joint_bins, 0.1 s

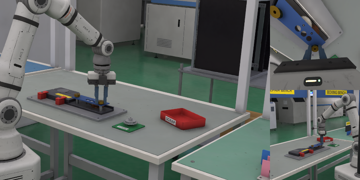R joints -8 14 113 -1 54 123, 505 63 67, -1 -1 -100, 91 -41 -1, 23. Torso joints 385. Camera -448 -1467 592, 57 78 -25, 81 -58 5

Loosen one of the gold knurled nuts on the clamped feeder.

128 128 128 128 127 86 1 128
